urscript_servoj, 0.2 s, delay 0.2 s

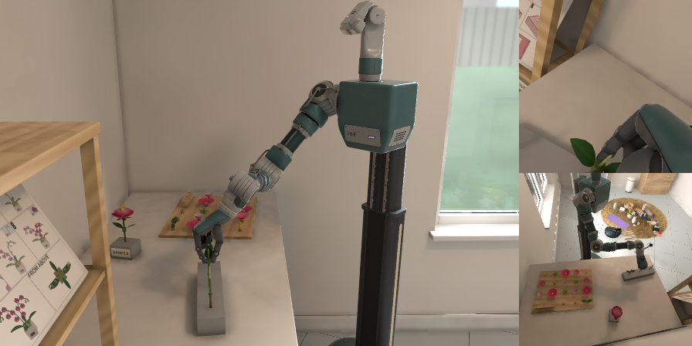R joints 39 16 -41 82 3 -82 75, 658 -94 136, 12 15 -98, 80 -60 1, 1, tips 15 35 124, 16 57 125, 6 45 63, -10 43 56, -22 42 51. Torso joints 817. Base. Camera 1376 856 727, -67 -69 -28, -72 69 0
servoj([0.6794, 0.2838, -0.7120, 1.4265, 0.0530, -1.4332, 1.3148])
rq_move(252)
set_thumb([0.015, 0.035, 0.124])
set_index([0.016, 0.057, 0.125])
set_middle([0.006, 0.045, 0.063])
set_ring([-0.010, 0.043, 0.056])
set_little([-0.022, 0.042, 0.051])
set_torso([0.817])
set_base([0.000, 0.000, 0.0000])

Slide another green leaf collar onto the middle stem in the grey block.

servoj([0.6677, 0.2801, -0.7154, 1.4075, 0.0423, -1.4078, 1.3221])
rq_move(255)
set_thumb([0.017, 0.046, 0.120])
set_index([0.018, 0.046, 0.121])
set_middle([0.006, 0.045, 0.064])
set_ring([-0.011, 0.042, 0.056])
set_little([-0.021, 0.041, 0.051])
set_base([0.000, 0.000, -0.0001])
